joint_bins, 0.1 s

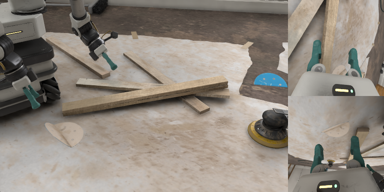R joints -36 44 2 125 -14 -9 -26, 348 63 153, 24 26 -93, -95 25 -17, 72. L joints 7 59 -31 143 -20 -68 -108, 314 385 163, 65 30 -70, 74 -45 50, 72. Torso joints 10. Camera 1142 -80 655, -67 50 -56, 59 81 1

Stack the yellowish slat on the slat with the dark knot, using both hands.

done
